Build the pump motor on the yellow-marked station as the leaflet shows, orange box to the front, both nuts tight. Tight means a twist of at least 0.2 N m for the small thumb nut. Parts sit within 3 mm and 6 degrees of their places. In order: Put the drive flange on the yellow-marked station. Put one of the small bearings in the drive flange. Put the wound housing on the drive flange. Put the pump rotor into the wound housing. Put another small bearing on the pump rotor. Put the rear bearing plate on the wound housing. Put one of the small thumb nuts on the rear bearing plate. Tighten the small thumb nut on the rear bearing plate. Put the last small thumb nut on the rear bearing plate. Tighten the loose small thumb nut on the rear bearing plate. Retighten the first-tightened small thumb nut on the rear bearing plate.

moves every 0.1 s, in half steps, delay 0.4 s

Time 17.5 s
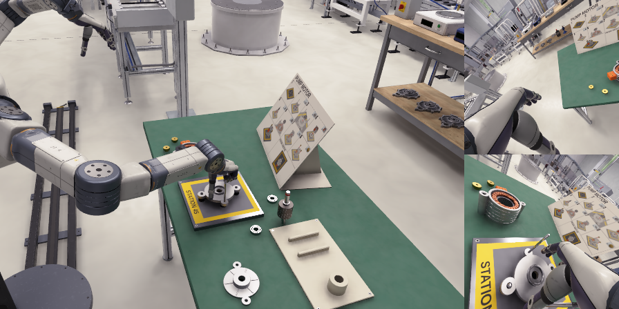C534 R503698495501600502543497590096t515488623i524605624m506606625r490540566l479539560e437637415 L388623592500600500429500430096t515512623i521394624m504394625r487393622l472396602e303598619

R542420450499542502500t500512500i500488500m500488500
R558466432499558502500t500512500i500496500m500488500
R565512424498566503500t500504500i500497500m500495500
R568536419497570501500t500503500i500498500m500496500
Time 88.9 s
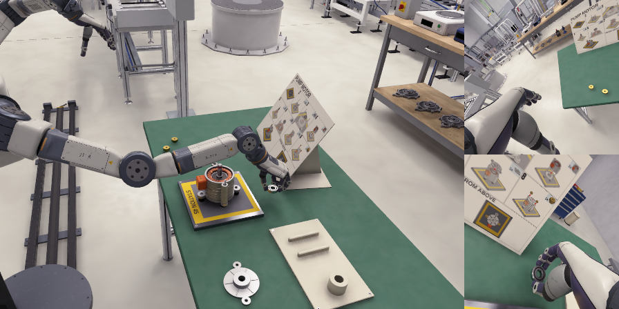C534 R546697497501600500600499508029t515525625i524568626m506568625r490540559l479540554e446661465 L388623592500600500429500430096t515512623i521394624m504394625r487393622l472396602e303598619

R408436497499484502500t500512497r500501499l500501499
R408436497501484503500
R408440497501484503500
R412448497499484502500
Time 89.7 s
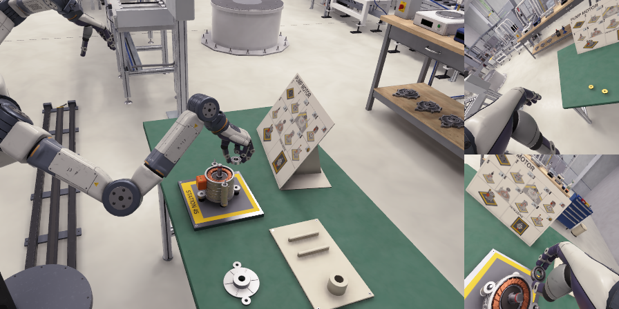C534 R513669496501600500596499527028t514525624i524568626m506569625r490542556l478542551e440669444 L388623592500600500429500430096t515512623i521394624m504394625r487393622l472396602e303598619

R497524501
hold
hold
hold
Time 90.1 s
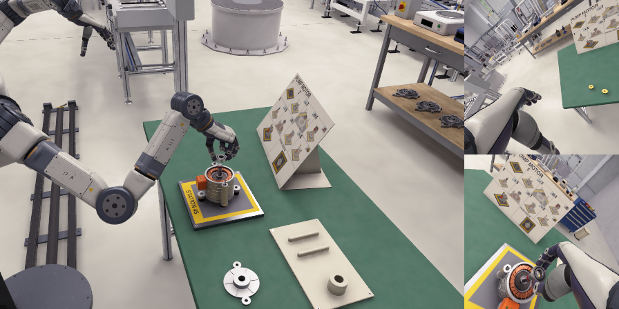C534 R503669495501600500595499532028t514525624i524568626m506569625r490542556l478542551e437671439 L388623592500600500429500430096t515512623i521394624m504394625r487393622l472396602e303598619

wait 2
R500506500503498502500
R497512501505500503500
R497518501506500501500
R499518502
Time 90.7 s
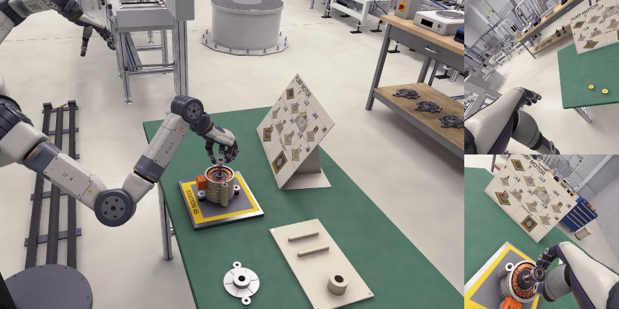C534 R503671496500600500595500532028t514525624i524568626m506569625r490542556l478542551e436673438 L388623592500600500429500430096t515512623i521394624m504394625r487393622l472396602e303598619

R500518500
R500514500
R500510500t502511497i499493498r500501499
R500504500
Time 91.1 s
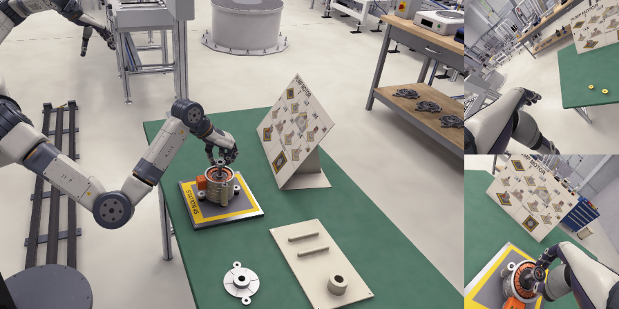C534 R503674496499600503595500532028t514525624i524568626m506569625r490542556l478542551e435675438 L388623592500600500429500430096t515512623i521394624m504394625r487393622l472396602e303598619

hold
hold
R500510500
R500522500
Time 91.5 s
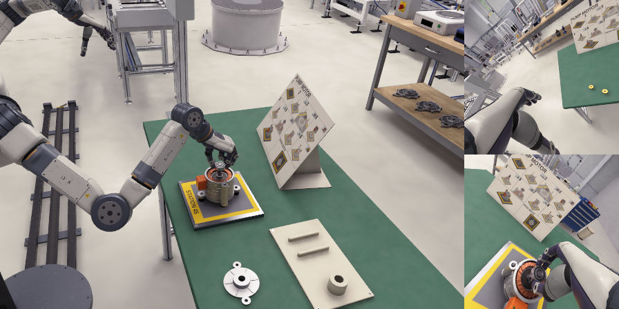C534 R503677496499600503595499532029t515525624i524568626m506569625r490542556l478542551e434676437 L388623592500600500429500430096t515512623i521394624m504394625r487393622l472396602e303598619

R500532500
R500532500
R500528500
R500520500
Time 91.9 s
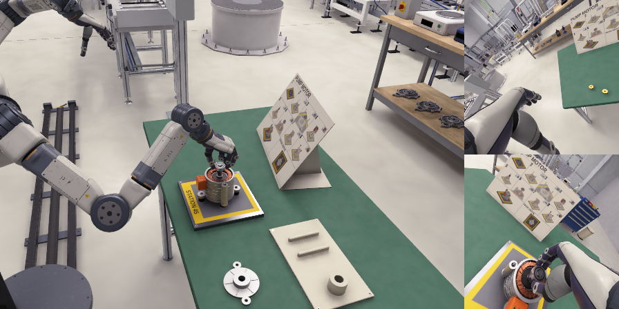C534 R503678496499600503595500532029t515525624i524568626m506568625r490543556l478542551e434676437 L388623592500600500429500430096t515512623i521394624m504394625r487393622l472396602e303598619

R500510500
hold
hold
hold
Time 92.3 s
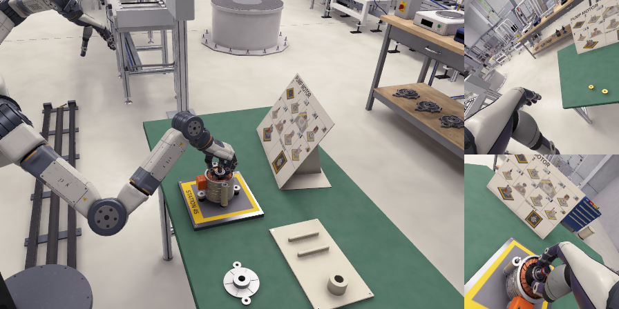C534 R503684496499600503595500532029t515525624i524568626m506568625r490543556l478542551e431679436 L388623592500600500429500430096t515512623i521394624m504394625r487393622l472396602e303598619

Rt500506499i499496499m500498500
Rt500501500i500500501m500500501
Rt500498500i500502500m500502500
R500504500t500496500i500504500m500504500
Rt500494500i500507499m500506499r500499502l500499501
Rt500493500i500507499m500507500r500497503l501498505
Rt500492501i500507500m500507501r500498506l500499503
Rt500491501i501507501m500506501r500499504l501498503
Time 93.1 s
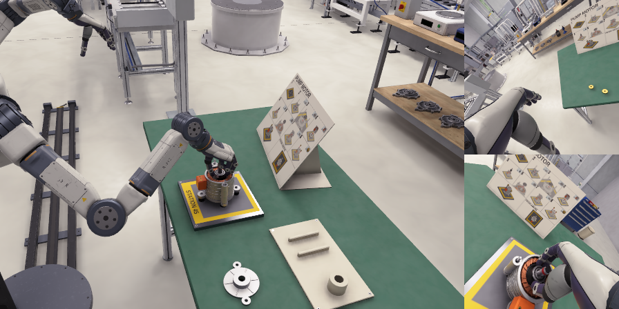C534 R503684496500600503595499532031t515523624i524570626m506569625r490543556l478542551e431680436 L388623592500600500429500430096t515512623i521394624m504394625r487393622l472396602e303598619

Rt500491501m501506501l501498503
Rt501490501r500500502
Ri500502500r500500502l500500502
Rt501490501i500501500r500500502
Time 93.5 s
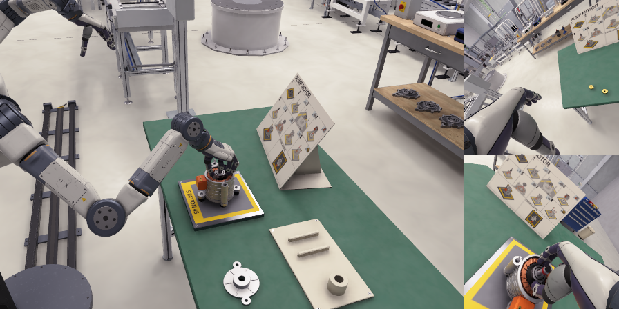C534 R502684496500600504595499532037t515522624i523574625m506574624r490540560l478540555e431680436 L388623592500600500429500430096t515512623i521394624m504394625r487393622l472396602e303598619

Rt500490501i500499500r500500502l500500501
R497502501t500491501i500498500r500500502l500500502
R497478501t500492500i500499500r500500502
R498452495t500491500i500503500m500504501
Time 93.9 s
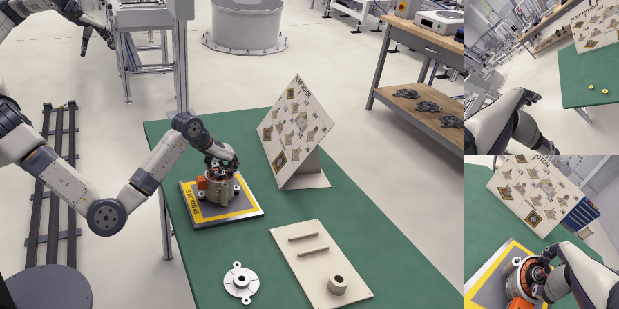C534 R503684496500600504595499532043t515520624i524579626m507577625r490540563l479539558e431679436 L388623592500600500429500430096t515512623i521394624m504394625r487393622l472396602e303598619

R507440458500502500500t500495500i500505500m499504500
R515454419500504500500i500505500
R523484389497506501500m500502500
R527508378
R529522374498504499500
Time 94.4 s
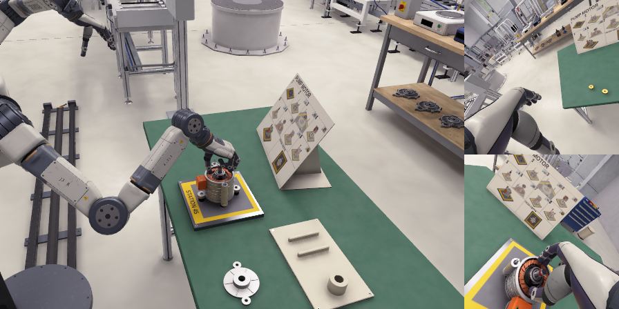C534 R503680496499600503595500532052t515513624i524578626m507580625r490540566l478539560e433678436 L388623592500600500429500430096t515512623i521394624m504394625r487393622l472396602e303598619

R526526375498506499500
R526526375498508499500
R526524375498506499500
R526526375498506499500
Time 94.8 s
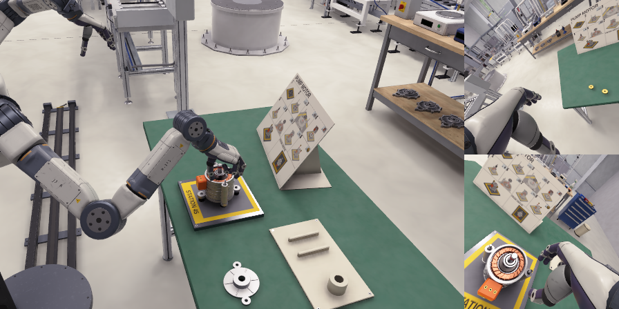C534 R507675476499600502596500529058t515510625i524583626m506583626r490540566l478539560e431674427 L388623592500600500429500430096t515512623i521394624m504394625r487393622l472396602e303598619

R526526375498506499500
R526528375497506501500
R524530378496506500500
R523538389497506498500
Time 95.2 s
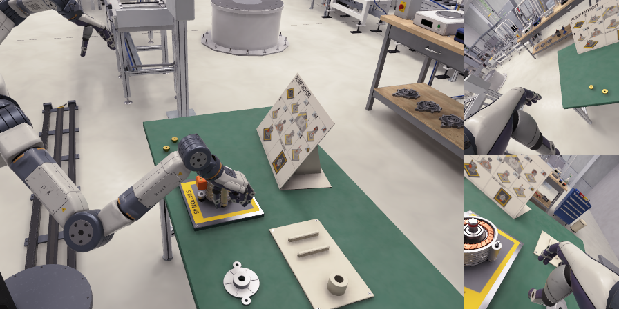C534 R512680451500600502597500526058t515510625i524583626m507583626r490540566l478539560e424675418 L388623592500600500429500430096t515512623i521394624m504394625r487393622l472396602e303598619

R519548408
R511556442498504499500
R506556473
R501548494
